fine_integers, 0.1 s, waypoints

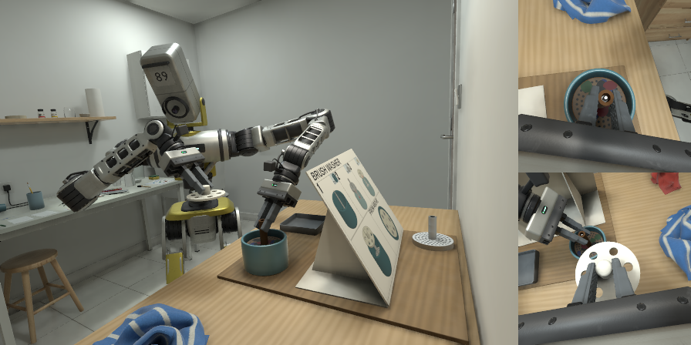R 446 60 228, 45 53 -72, 77 -64 0, 23. L 489 197 120, 31 -57 -76, -88 -48 0, 18. Base. Camera 1194 105 375, -98 13 -16, 15 99 -9
44600,5953,22831,-24023,-11184,-9710,2283,48862,19670,12006,22834,-13524,8391,1803,0,0,0

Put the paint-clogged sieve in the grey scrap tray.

44585,5942,22848,-24145,-11085,-9658,0,48862,19653,14827,22820,-13535,8411,21,-1,2,-2
